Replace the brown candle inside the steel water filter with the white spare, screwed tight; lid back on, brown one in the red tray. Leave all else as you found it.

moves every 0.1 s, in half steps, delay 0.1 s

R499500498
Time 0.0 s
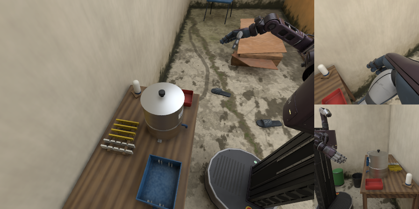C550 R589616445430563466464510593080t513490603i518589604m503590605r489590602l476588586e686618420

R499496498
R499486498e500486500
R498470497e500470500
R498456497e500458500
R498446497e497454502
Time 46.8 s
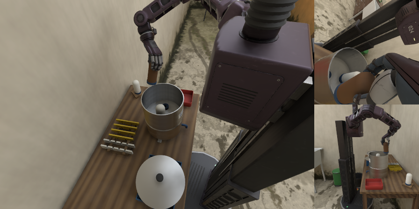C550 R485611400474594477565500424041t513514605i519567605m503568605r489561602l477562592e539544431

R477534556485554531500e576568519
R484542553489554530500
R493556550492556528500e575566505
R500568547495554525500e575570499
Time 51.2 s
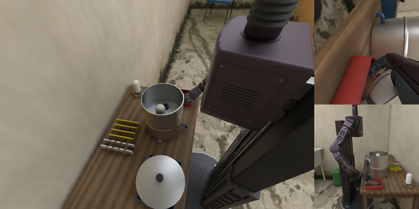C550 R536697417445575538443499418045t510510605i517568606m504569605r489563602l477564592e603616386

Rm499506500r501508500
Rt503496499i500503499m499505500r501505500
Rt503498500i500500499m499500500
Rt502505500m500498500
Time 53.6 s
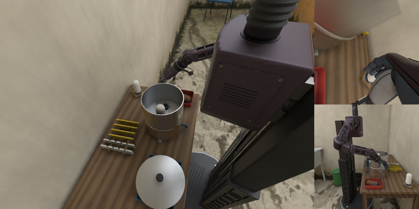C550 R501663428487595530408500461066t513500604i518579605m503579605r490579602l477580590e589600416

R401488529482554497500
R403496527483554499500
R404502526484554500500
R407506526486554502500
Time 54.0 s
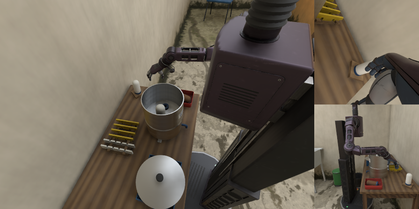C550 R482660434499598519400500496066t513500604i518579605m503579605r490579602l477580590e570612412

R407506526487554503500
R407506526488554505500
R407506529488556505500
R408506528490554506500
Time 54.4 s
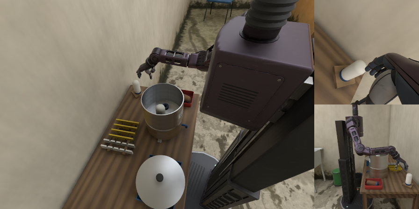C550 R464661439503600508405500533066t513500604i518579605m503579605r490579602l477580590e548617407

R420506523492548506500
R436504517494538505500
R464504510495522504500
R487500503500510503500
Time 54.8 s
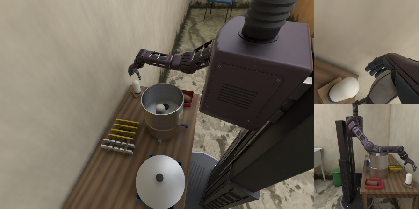C550 R448662444501600500421501561066t513500604i518579605m503579605r490579602l477580590e527613402

hold
hold
hold
hold
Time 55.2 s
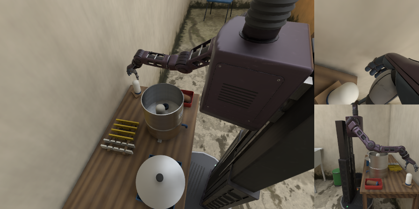C550 R446662445500600500424500565066t513500604i518579605m503579605r490579602l477580590e524611401

R500500497
hold
R503500497
hold
hold
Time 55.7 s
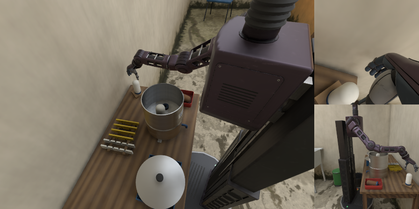C550 R446662445500600500424500565066t513500604i518579605m503579605r490579602l477580590e524612401

hold
R502514496
R503532495t500506500i500494500m500494500r500495500l500496502
R505548493t500509501i500496501m500497501r500494500
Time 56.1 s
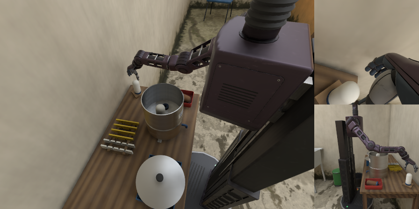C550 R446664445500600500424500565066t513500604i518579605m503579605r490579602l477580590e525612401

R503552495t500505500i500496500m500496500r500496500
R502550496t500511500i500495500m500497500r500498500
R500544497t500499500i500498500m500498500l500499500
R500540497
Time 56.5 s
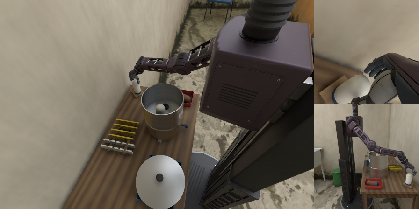C550 R447674444500600500424500565050t513510605i518572605m503573605r490574602l477576591e522612399

R502532499
R502520496
hold
hold
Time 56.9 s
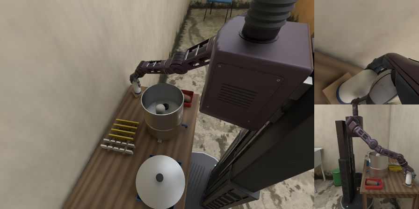C550 R447680444500600500424500565054t513506605i518573606m503573605r490574602l477575591e518609398

Rt500504500i500496500m500494500r500494500l500495500
R502498499t500501500i500501500m500499500r500495500
Rt500512499i500495499m500497499r500495500l500496500
Rt500508500i500495500m501500500r500495500l500494500
Rt500505500i500497500m500497500l500497500
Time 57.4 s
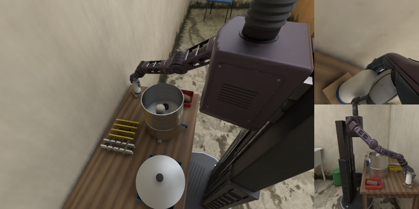C550 R447680444500600500424500565049t513509605i518571606m503571605r490569602l477570591e518609398

Rt501514497i500492499m500493499
Rt502526493i499486498m500490498
Rt502528492i499484497
Rt502529491i499481497m501487498r500496500l500496500
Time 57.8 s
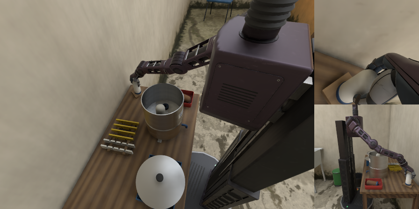C550 R447680444500600500424500565041t513514604i518569605m503569605r490565602l477567591e518609398

Rl500495500
hold
hold
hold
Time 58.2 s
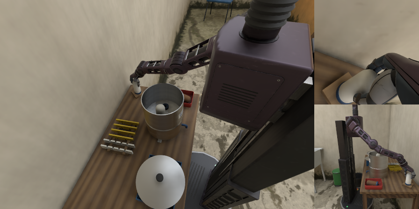C550 R447680444500600500424500565041t513515604i518568605m503568605r490561602l477562591e518609398

Rt501526492i500483497
Rt501525494i500484498m500489498
R500490497t501523494i499485498
R500476497t501522495i499486498m500490498
R500456500500494500500t501521495i499487498
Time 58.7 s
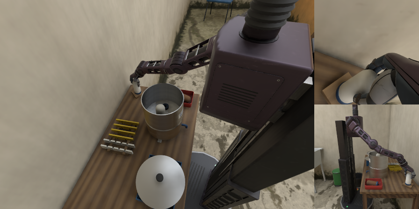C550 R447680444500600500424500565041t513514604i518568606m503568606r490561602l477562591e518609398

R500436500500484500500
R500416497502472499500t500520495m501491498
R500402494504462499500t500521495
R500398494506452498500t501523495i499486498m501490498
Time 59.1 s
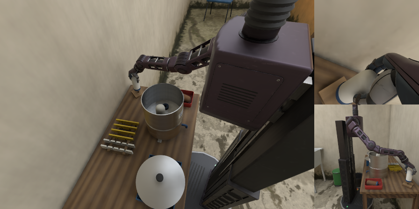C550 R447669444501600500418500557041t513514604i518568605m503568606r490561602l477562591e524612401

R502402496507446496500t501525494i499485498
R500406497509442498500m500489498
R500408497509440498500
R502408496507440499500
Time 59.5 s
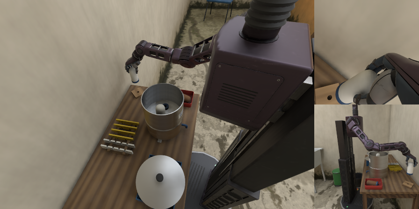C550 R447650444502600506403500526041t512514604i518568606m504568606r490561602l477562591e529608408

R502410493508438501500
R507412489508436501500t502524494i500486498m501490498e500450537
R510416484508436501500e506442542
R517420480507434502500e513434547
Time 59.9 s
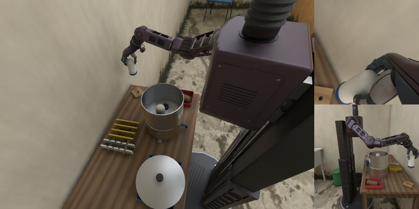C550 R447633443498599512401500484041t512514604i518568606m503568606r490561602l477562591e529600415

R523426475504432502500t502523495e515434542
R530430467503430503500e517436538
R535438458501430502500e516442531
R543446448501426502500e521436532
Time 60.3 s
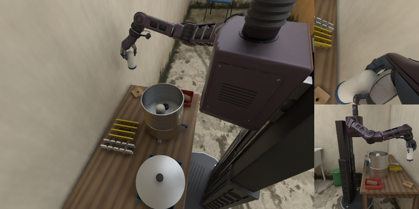C550 R451619439491599513418500442041t513514604i518568606m504568606r490561602l477562591e532588424

R551454439500422500500e526422533
R560464428499422498500e527416532
R568474419496420495500e523416525
R574486411496422493500t501522495i499487498e520420517
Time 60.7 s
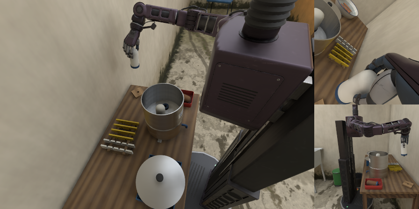C550 R460610428485599508458501409041t513514605i518568606m504568606r490561602l477562591e537574430

R576492407498424491500e515424511
R576496404499426493500
R577498406499424493500
R577498406501424492500e486430493
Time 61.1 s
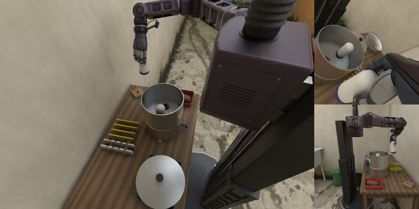C550 R475609410487599500509501400041t513514605i518568606m504568606r490561602l477562591e541560432

R576498407504426492500e478434490
R568504414504424492500e465444483
R559516424503418495500e444456474
R542534444503412495500e424460462
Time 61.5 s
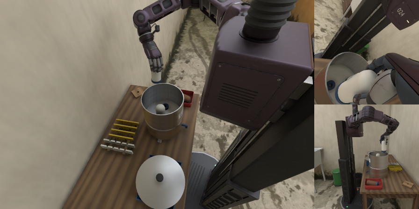C550 R490609392494600496557501418041t513514605i518568606m504568606r490561602l477562591e537548431

R525550461505406496500e409470451
R512564477504400499500e400470438
R502572487504398499500e398476426
R499574496504396499500e407494427
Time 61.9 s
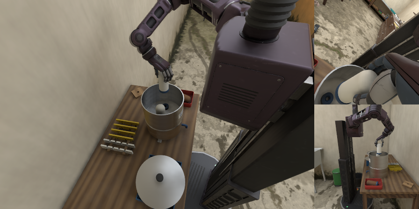C550 R496619384499600496595500468041t513514605i518568606m504568606r490561602l477562591e520542422

R499578498504394499500e420518434
R500578497503396500500e436536446
R500572497503402503500e452544459
R499560496503416503500
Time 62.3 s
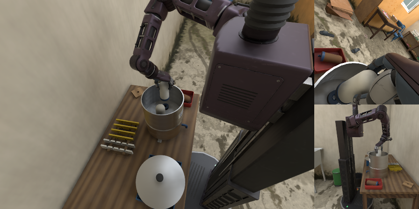C550 R496634384501600499593499538041t513514605i518568606m504568606r490561602l477562591e504544408

R499544496501440502500
R500526497501464502500
hold
Rt502523495
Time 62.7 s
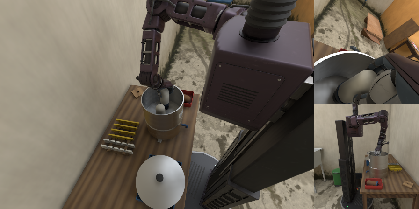C550 R496644384500600500567500575041t513514605i518568606m504568606r490561602l477562591e498550403

hold
hold
R503506495
R505514493
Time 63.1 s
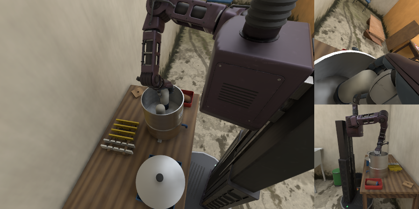C550 R496644384500600500565500576041t513514605i518568606m504568606r490561602l477562591e498550403

R506518495
R503512497
R500508497
R500508497
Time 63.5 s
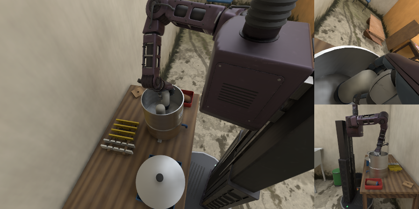C550 R497648384500600500566500575041t513514605i518568606m504568606r490561602l477562591e497553403

hold
hold
R502502496500530500500
R502502499500564500500
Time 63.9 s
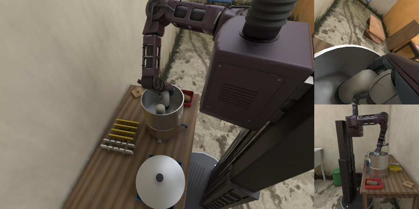C550 R496648384500600500566500575041t514514605i518567606m504567606r490561602l477562591e497554402

R502502499500596500500e528520536
R502502499500614500500
R502502499500624500500t502524494i499487498e548518554
R502502499498626501500
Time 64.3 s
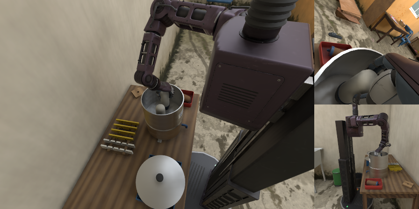C550 R496648384500600501596500530041t513514605i518567605m504568606r490561602l477562591e502557409

R502500499498626501500
R502500499498626501500e588532567
R502500499500624500500e606546567
R502500499500624500500
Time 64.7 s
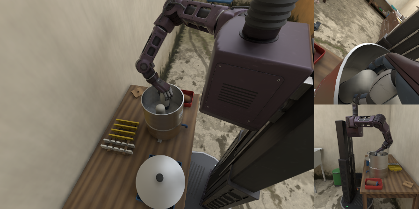C550 R497648384500600500586500449041t514514605i518567605m504568606r490561602l477562591e516561421

R502500499500624500500
R502500499500624500500
R502500499500622500500t501524494i499485498m500489497e605506532
R502500499501618502500e602504524
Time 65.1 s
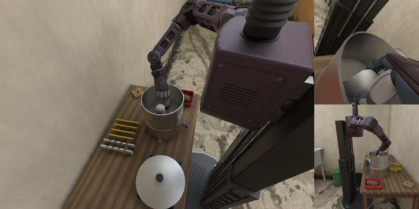C550 R497649384500600500519500402041t514514605i518568605m504568606r490561602l477562591e536566431

R502498499501602502500
R502498499500584503500t502525493i499484497
R500498497498572501500t502526493m500488497r500496499e544500505
R502498496497570500500i499483497e565538500
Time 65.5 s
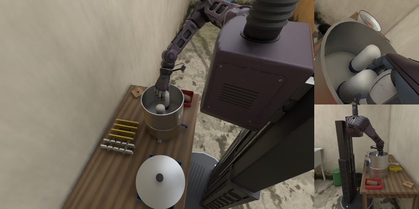C550 R497649384500600501451501413041t513515604i518568606m504568605r490561602l477562591e551565434

R502498496500576500500e584572492
R502498499502586499500t502524494i499485498m501489498r500499500
R500498500501580502500t501512498i499493499m500495499
R500498500501564502500t500499500i500499500m500499500r501500500
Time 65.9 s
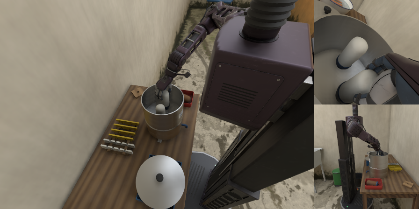C550 R497649384501600500414501448041t513515605i518568605m503568605r489560602l477562591e564576433

R502498499501530502500t500497500i500502500m500502500r500502500l500503500
R500498497500494500500t499495500i500503500m500504500r500505500l500505500
R500500497500458500500t499490500i500507500m500507500r500510500l500512500
R502500496500434500500t499492500i499507500m500507500r500512500l501509500
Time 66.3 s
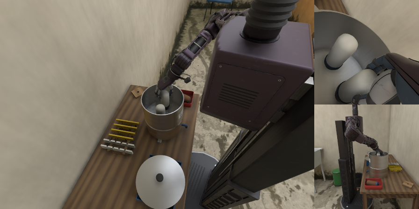C550 R497648384500600500405500470047t513512605i518571606m503571605r490562602l477565592e567580431

R500500497500420500500t500496500i499503500m500501500l501505500
R499498498500418500500i499497500m500498500r500504500
R496498501500422500500
R497498500500424500500t500501500e452488499
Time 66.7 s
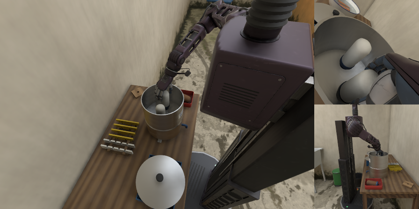C550 R498649384500600500430500429058t513505605i518576606m503575606r490574602l477573592e560571434

R500500497500414500500
R503500495500396500500
R499498496500382500500
R496498495499378498500
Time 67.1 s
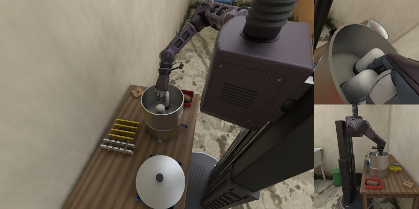C550 R498649384500600501481501402055t513505605i517573606m503574606r490574602l478573592e550571433

R497498497499376498500e396500470
R497500497500376500500e391482464
R499500498501376502500e386464455
R499500498503376500500e390454447
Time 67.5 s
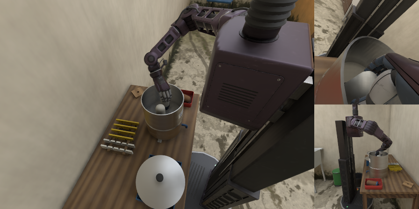C550 R497648384500600499559499419055t513505605i517573606m503574606r490574602l478573592e531571428

R500498500503376500500e390444435
R499498498503376500500e402444431
R499498498502376499500e420452434
R500500497500378500500e435462435
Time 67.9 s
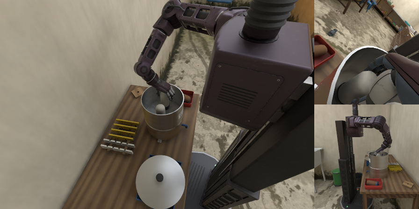C550 R497648384500600500600500491055t513505605i517573606m503574606r490574602l478573592e510562416

R500500497500378500500
R500498497500378500500e458472447
R499498496500388500500t500511500i500490500m500489500r500490500l499495500
R499500496500404500500t500507500i500497500m500498500r500495500l499497500
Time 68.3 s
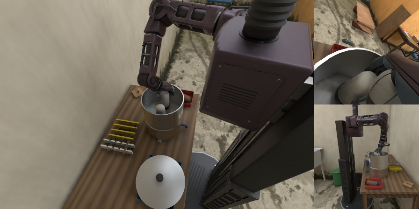C550 R497648384500600500573500568055t513505605i517573606m503574606r490574602l478573592e499555405

R500500494501434502500t500502500i500498500m500496500l500497500
R502500496501468502500t499502499i500497499m500498499r500494500l500494500
Rt500516498i500489499m500493499
Rt502529493i500483497m500491498
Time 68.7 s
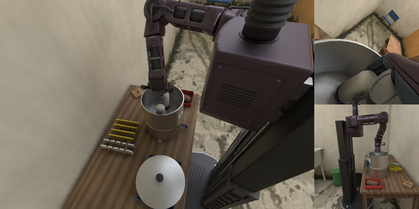C550 R497648384500600500533500594045t513510605i517568606m503568606r490567602l477568592e496553400

R499498498t502534490i500482496m501490497
Rm501491498
R500498500500504500500t502534489i499479495m501488497r500497500l500497500
R500498500500528500500t503532490i499480496
